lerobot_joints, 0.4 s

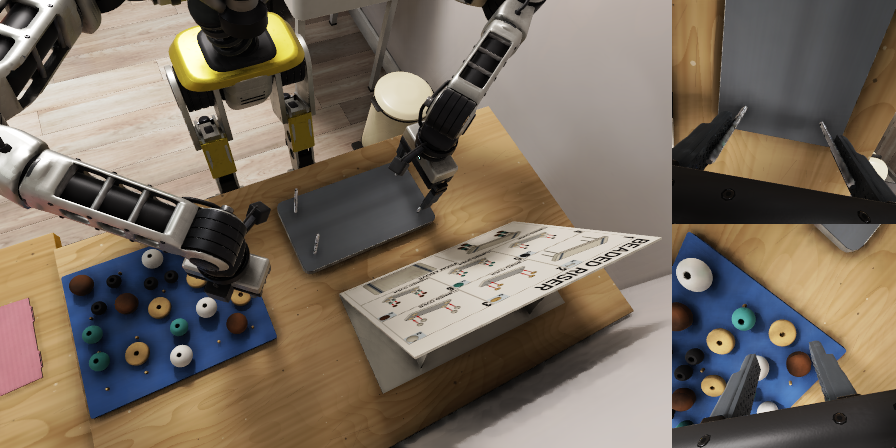R joints 95 39 -106 90 -86 77 -89, 489 -188 84, 0 0 -100, 65 76 0, 51. L joints 76 50 -86 108 -101 88 -32, 419 204 62, 0 1 -100, -100 1 0, 101. Torso joints 432. Base. Camera 682 -173 740, -32 26 -91, 42 90 11
{"right_j1.pos": 95.5, "right_j2.pos": 38.5, "right_j3.pos": -106.3, "right_j4.pos": 90.1, "right_j5.pos": -85.7, "right_j6.pos": 77.0, "right_j7.pos": -88.9, "right_grip.pos": 47, "left_j1.pos": 76.4, "left_j2.pos": 49.7, "left_j3.pos": -85.7, "left_j4.pos": 108.3, "left_j5.pos": -100.6, "left_j6.pos": 87.5, "left_j7.pos": -32.1, "left_grip.pos": 92, "t1.pos": 432.3, "forward.pos": 0.0, "left.pos": 0.0, "turn_left.pos": 0.0}

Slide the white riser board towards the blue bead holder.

{"right_j1.pos": 95.4, "right_j2.pos": 38.5, "right_j3.pos": -106.3, "right_j4.pos": 90.1, "right_j5.pos": -85.7, "right_j6.pos": 77.0, "right_j7.pos": -88.9, "right_grip.pos": 47, "left_j1.pos": 77.2, "left_j2.pos": 40.8, "left_j3.pos": -86.8, "left_j4.pos": 106.5, "left_j5.pos": -100.7, "left_j6.pos": 87.9, "left_j7.pos": -25.3, "left_grip.pos": 83, "t1.pos": 432.6, "forward.pos": -0.1, "left.pos": 0.0, "turn_left.pos": 0.0}
